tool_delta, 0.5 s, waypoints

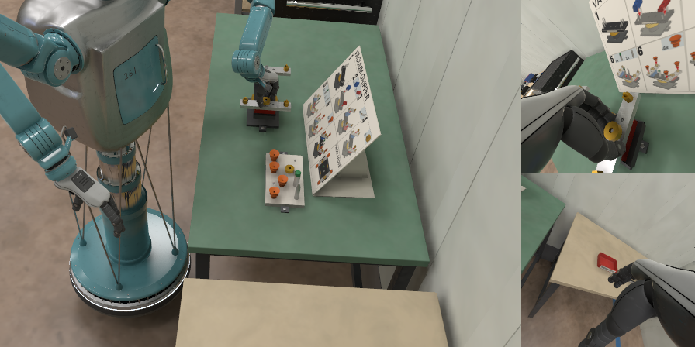R -275 1045 833, 0 100 0, 88 0 -47, 96, tips 15 -12 123, 21 106 124, 4 106 125. L 114 1218 1485, 1 100 -1, -58 -1 -81, 36, tips 15 -21 124, 22 -72 125, 4 -72 126. Base. Camera 2198, 6 72 69, 100 -8 0

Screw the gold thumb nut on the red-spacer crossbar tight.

R500500500500500500500 L501499499502499363501t500500500i500500500m500500500 B500501500
